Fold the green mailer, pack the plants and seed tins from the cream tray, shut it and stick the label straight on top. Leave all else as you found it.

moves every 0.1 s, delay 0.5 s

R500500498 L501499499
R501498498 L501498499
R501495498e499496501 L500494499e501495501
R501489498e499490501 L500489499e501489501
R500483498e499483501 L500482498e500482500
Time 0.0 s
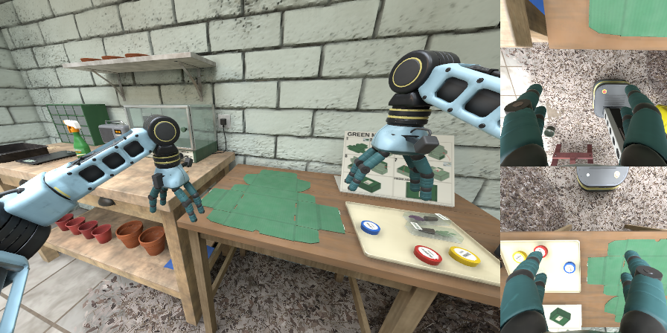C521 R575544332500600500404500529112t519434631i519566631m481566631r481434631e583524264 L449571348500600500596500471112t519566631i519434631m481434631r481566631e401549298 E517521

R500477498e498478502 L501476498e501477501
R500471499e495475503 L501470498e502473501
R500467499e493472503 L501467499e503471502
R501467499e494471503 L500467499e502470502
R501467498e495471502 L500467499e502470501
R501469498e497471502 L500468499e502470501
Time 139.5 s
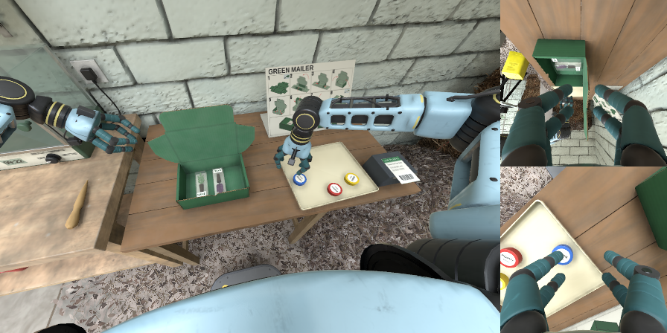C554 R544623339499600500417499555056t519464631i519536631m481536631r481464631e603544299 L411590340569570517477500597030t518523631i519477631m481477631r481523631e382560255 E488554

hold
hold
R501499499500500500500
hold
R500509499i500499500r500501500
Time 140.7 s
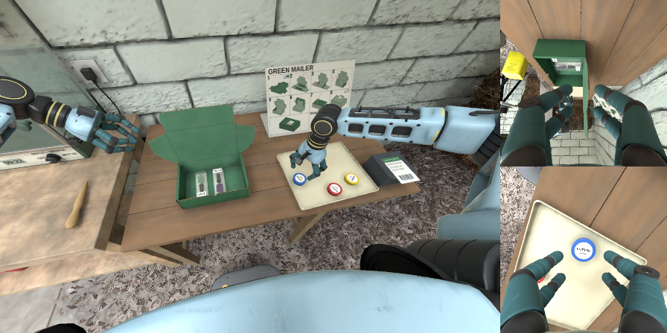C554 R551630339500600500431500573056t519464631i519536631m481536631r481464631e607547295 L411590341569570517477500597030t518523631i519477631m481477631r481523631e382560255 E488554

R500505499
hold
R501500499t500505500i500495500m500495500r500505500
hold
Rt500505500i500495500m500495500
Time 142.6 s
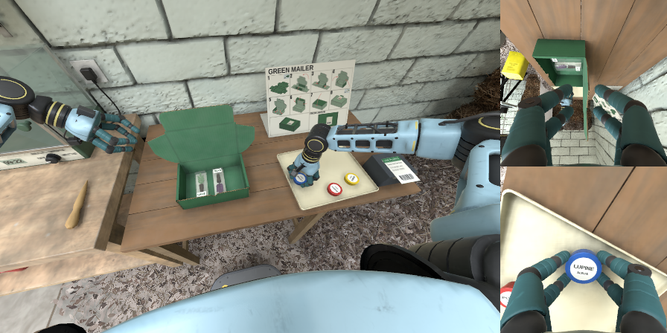C554 R551643338500600500431500573033t519476631i519525631m481525631r481475631e605551297 L411590340569570517477500597030t518523631i519477631m481477631r481523631e382560255 E488554

Rm500486496
hold
R499500499
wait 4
R500478499e503490497 Le501499502
R497457499500501500500e507485493
R489445497500504500500e503481496
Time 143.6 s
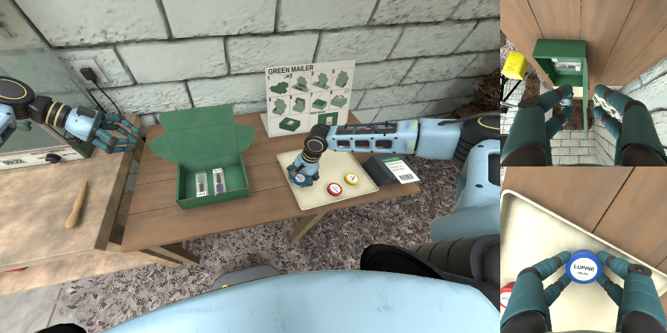C554 R551643338500600500431500573034t519475631i519525631m481526631r481475631e605551298 L411590340569570517477500597030t518523631i519477631m481477631r481523631e382560255 E488554

R478447495500509500500t500509498i500485496m500484496r500515496
R462457492500516500500t500510497i500483495m500482495r500517495
R447468490499522500500t500512497i500481494m500480494r500519494
R438477490499525500500e461487530
R433482491500526500500e454489532
R431487494500521500500e449491531
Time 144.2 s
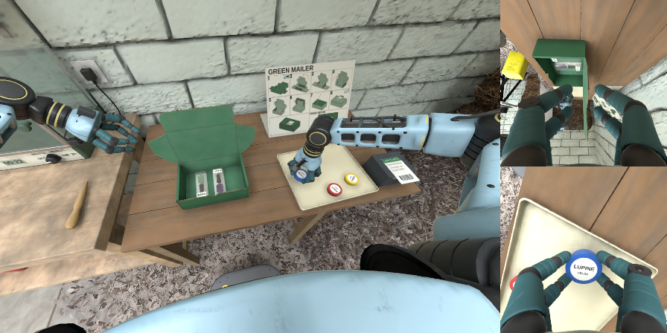C554 R549631338500600500433500574034t519475631i519525631m481526631r481475631e606546296 L411590340569570517477500597030t518523631i519477631m481477631r481523631e382560255 E488554

R430490496500516501500e443494529
R430495499500511501500e439497526
R429498502500508501500e436501522
R429500504500507501500e433506518
R430503505501506501500e435507512
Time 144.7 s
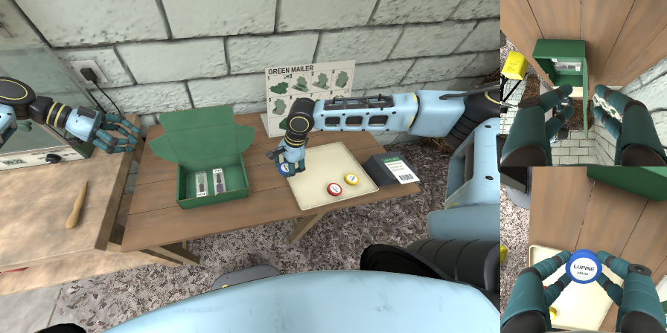C554 R525619335501600500461500592033t519476631i519525631m481526631r481475631e592541306 L411590340569570517477500597030t518523631i519477631m481477631r481523631e382560255 E488554

R441511504501505501500
R455521503501504501500
R474534501
R488543501
R497549500 L502499499
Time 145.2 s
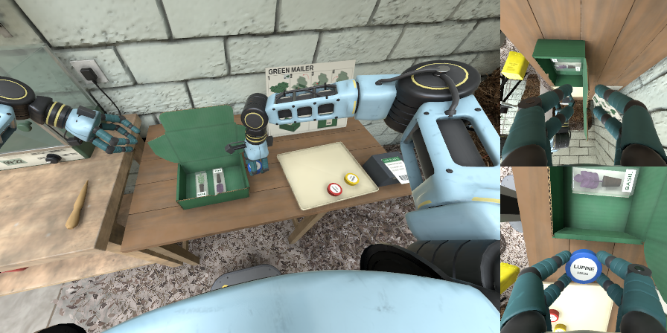C554 R497618336501600499473501596033t519476631i519525631m481526631r481475631e567541315 L411590340569571517477500597030t518523631i519477631m481477631r481523631e382559255 E488554

R501550500e490526499
R502542500e491522499
R502531500501500501500t499508498i500485496m500485496r500514496e493517499
R502518499t500503499i500495499m500495499r500505499e497510499
Rt500499500i500501500m500501500r500499500
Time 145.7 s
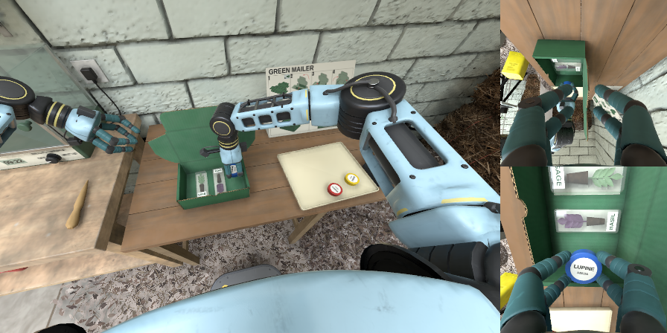C554 R485629337501600499477501597033t519476631i519525631m481526631r481475631e553550316 L411590340569570517477500597030t518523631i519477631m481477631r481523631e382559255 E488554

R502503499t500497500i500503500m500503500r500497500
Rt500495500i500505500m500505500r500495500
Rt500491500i500509500m500509500r500491500
Rt499492500
Rt499495500i500505500m500504500r500495500
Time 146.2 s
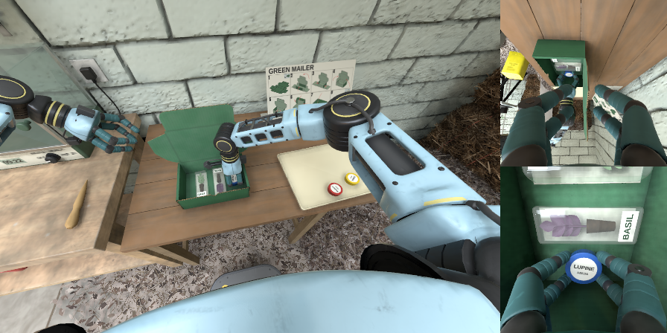C554 R484642337501600500477500597035t519475631i519526631m481526631r481474631e551555316 L411590340569570517477500597030t518523631i519477631m481477631r481523631e382559255 E488554

Rr500499500
hold
hold
hold
R501478499
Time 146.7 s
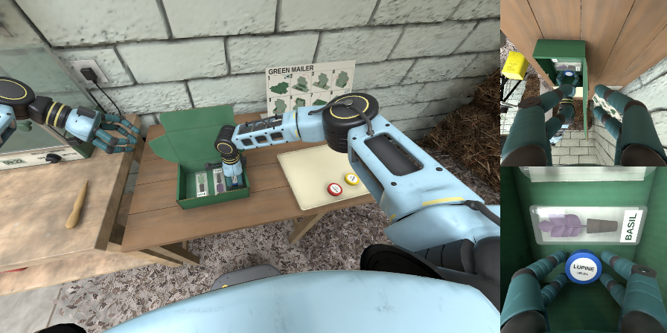C554 R485643337500600500477500597053t518465631i519535631m481535631r481465631e551556316 L411590340569570517477500597030t518523631i519477631m481477631r481523631e382560255 E488554

R501456499
R502439499e513470501
R507437499t500499500i500501500m500501500r500498500e515468500
R522449500e525472499
R540466501e539479497
R556480502r500499500e552486494
R566489502e556492491
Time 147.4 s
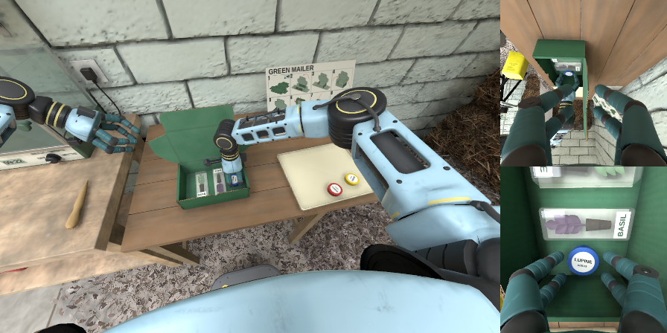C554 R485630337500600500477500597054t518465631i519535631m481535631r481465631e554550316 L411590340569570517477500597030t518523631i519477631m481477631r481523631e382559255 E488554

R570494501499499500500e560494486
R571497499499497500500e559498482
R571500495499490499500e557500478
R571502492500483499500e557503473
R571505489500478499500e554504469
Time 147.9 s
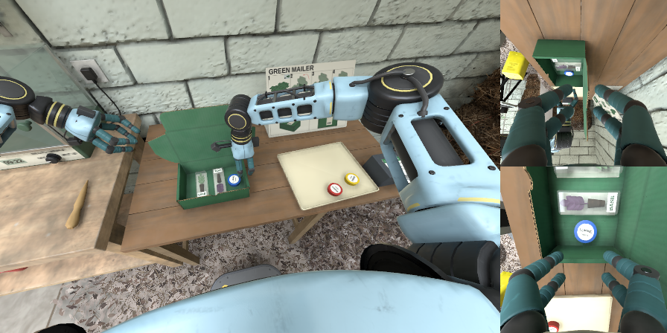C554 R502619338500600501477499597055t518464631i519535631m481535631r481464631e570542315 L411590340569570517477500597030t518523631i519477631m481477631r481523631e382560255 E488554

R570506488500476499500
R570506487499475499500
R570507487499474499500
R570507487499474499500
R570507486499474499500
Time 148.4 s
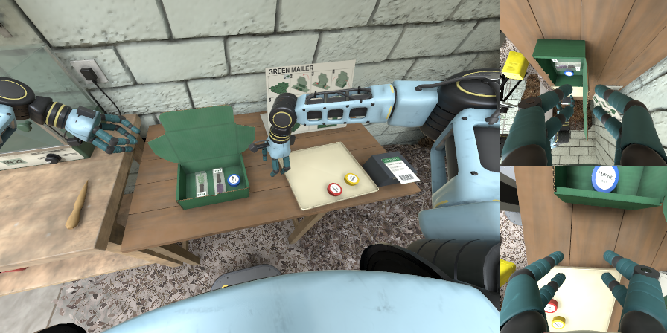C554 R527619337499600501463499593055t518464631i519535631m481535631r481464631e594541305 L411590340569570517477500597030t518523631i519477631m481477631r481523631e382560255 E488554

R570507486499474499500
R570507486500474499500
R570507486500474499500
R567506487500475499500
R549505489500482498500
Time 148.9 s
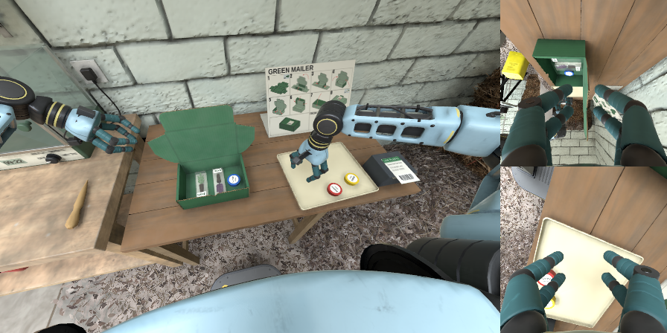C554 R557621332499600500431499572055t518464631i519535631m481535631r481464631e614546287 L411590340569570517477500597030t518523631i519477631m481477631r481523631e382560255 E488554

R528503493
hold
hold
hold
hold
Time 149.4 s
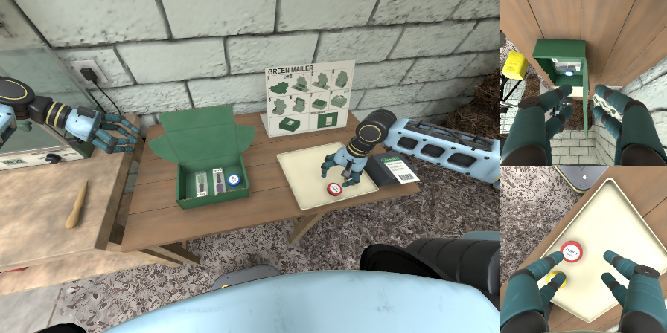C554 R581624328499600501412499547055t518464631i519536631m481535631r481464631e623553266 L411590341569570517477500597030t518523631i519477631m481477631r481523631e381560256 E488554

R500518498r500501500
R499535498
R499545498
R499543498
R500534498
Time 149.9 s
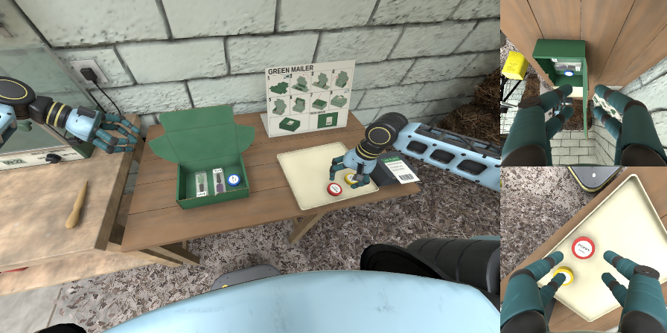C554 R583624327500600500411500545055t518464631i519536631m481535631r481464631e624553264 L411590341569570517477500597030t518523631i519477631m481477631r481523631e382560256 E488554

R500525498
R500515498
hold
hold
Rt500505500i500495500m500495500r500505500
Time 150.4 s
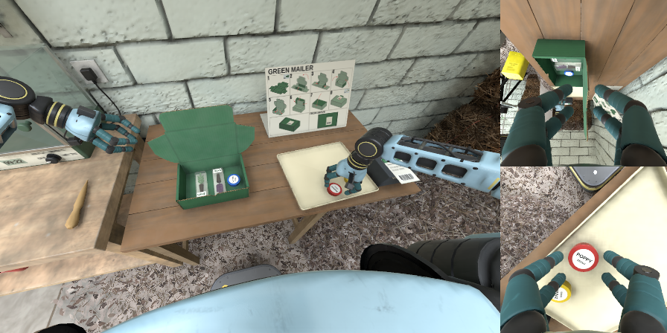C554 R583640327500600500411501545055t518464631i519536631m481536631r481465631e623553269 L411590341569571517477500597030t518523631i519477631m481477631r481523631e382560255 E488554

hold
Ri500495500m500495500r500505500
Rt500505500i500495500m500495500r500505500
Rt500504500i500495500m500495500r500505500
Rt500504500i500495500m500495500r500505500
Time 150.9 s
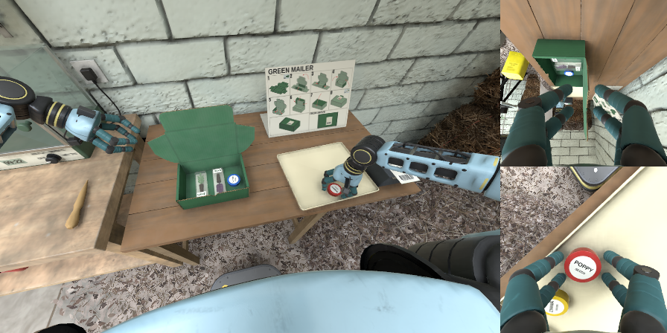C554 R583643327500600500411500545054t518465631i519535631m481535631r481465631e622554270 L411590341569570517477500597030t518523631i519477631m481477631r481523631e382560255 E488554

Rt500504500i500495500m500495500r500505500
Rt500499500i500501500m500499500r500505500
Rt500502500i500496499m500495499r500504499
Rt500507498i500488497m500488497r500511497
Rt500512497i500481495m500481494r500516495
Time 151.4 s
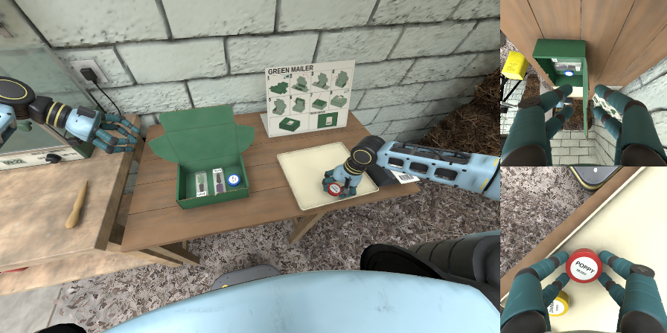C554 R583643327500600500411500545040t518472631i519528631m481528631r481473631e622554270 L411590341569570517477500597030t518523631i519477631m481477631r481523631e382560256 E488554

Rt500509498i500485496m500486496r500513496
hold
Rr500513496
Rt500509498i500486496m500487496r500514496
Rm500486496
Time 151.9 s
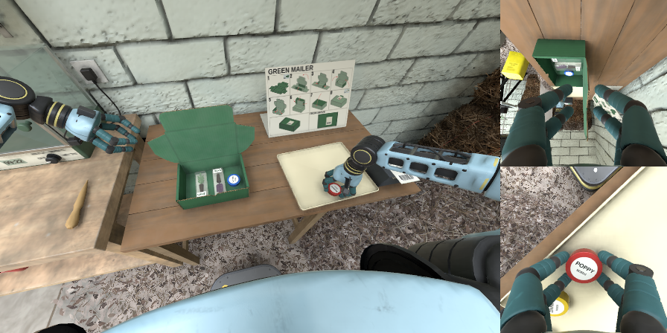C554 R583643327500600500411500545036t518474630i519526631m481525631r481475631e622554270 L411590341569570517477500597030t518523631i519477631m481477631r481523631e382560256 E488554

Ri500485496
Rr500515496
Rt500510498i500484496m500485496
R500496499i500484495r500516495
R500477499i500483495m500484495
R497457500t499510497r500517495
R487448500500504500500t499511497i500481494m500483495r500518494
R475452500500508500500m500482494r500519494
R458464501499514500500
R443475502499518500500
R433484502499521500500
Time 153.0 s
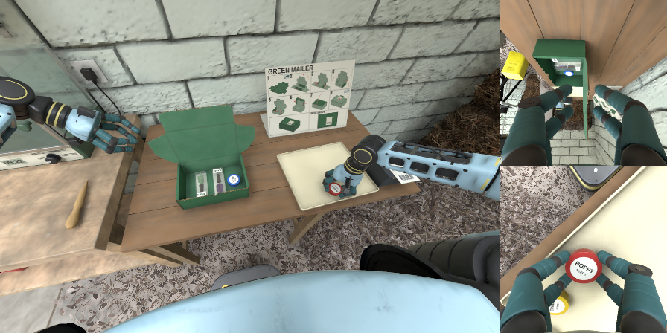C554 R583639327500600500411500545035t519474630i519526631m481525631r481475631e623553268 L411590341569570517477500597030t518523631i519477631m481477631r481523631e382560255 E488554

R429488502500522501500
R427489502500523501500
R427489502500523501500e460487555
R427490502500524501500e455487553
R427490502500523501500
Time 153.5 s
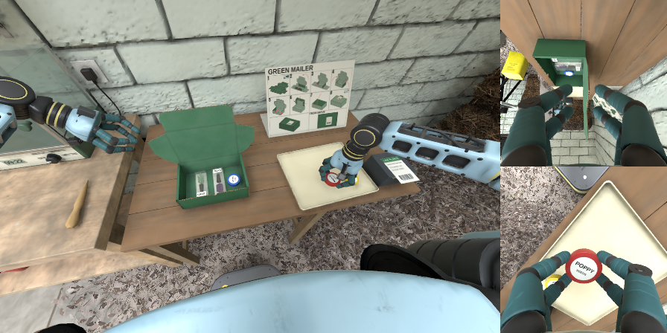C554 R566623328501600500421501561035t519475630i519526631m481525631r481475631e620551276 L411590341569571517477500597030t518523631i519477631m481477631r481523631e382560256 E488554

R427492504501522501500
R427493506501520501500
R427496508501517501500
R427498509500514501500e434498532
R427500510500512502500
